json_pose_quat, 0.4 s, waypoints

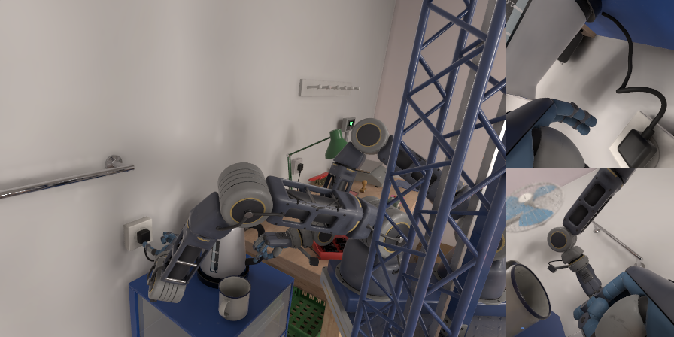R 334 414 137, -5 66 -75, -27 72 64, 0, tips 18 37 68, 15 39 104, 5 36 63, -8 34 56. L 371 717 161, 63 77 6, -78 63 3, 56, tips 12 -5 104, 20 -73 105, 5 -73 105, -8 -34 56. Camera -433 492 658, 95 -6 -30, -4 -100 7
{"right": {"position": [0.334, 0.414, 0.137], "rotation": [0.024, -0.139, 0.926, 0.351], "gripper": 0.000, "thumb": [0.018, 0.037, 0.068], "index": [0.015, 0.039, 0.104], "middle": [0.005, 0.036, 0.063], "ring": [-0.008, 0.034, 0.056]}, "left": {"position": [0.371, 0.717, 0.161], "rotation": [0.653, -0.286, 0.624, 0.321], "gripper": 0.056, "thumb": [0.012, -0.005, 0.104], "index": [0.020, -0.073, 0.105], "middle": [0.005, -0.073, 0.105], "ring": [-0.008, -0.034, 0.056]}}

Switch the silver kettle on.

{"done": true}
